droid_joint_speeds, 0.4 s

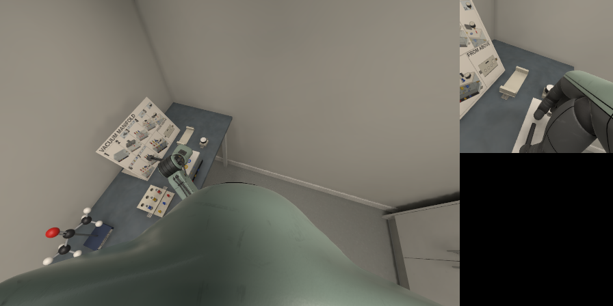R joints -45 1 117 -22 -83 63, 481 319 1010, 8 34 -94, 96 -27 -1, 30, tips 19 21 148, 19 87 150, 8 54 78, -14 51 69. Torso joints 784. Base. Camera 98 6 1749, 52 5 -86, 9 -100 0

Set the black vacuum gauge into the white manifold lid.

[0.47, 0.19, -0.09, 0.64, 0.09, -1.13, 0.61, 0.000, -0.015, 0.001, 0.000, 0.019, 0.001, 0.000, -0.001, 0.018, 0.000, -0.001, 0.012, 0.000, 0.000, 0.000, 0.000]
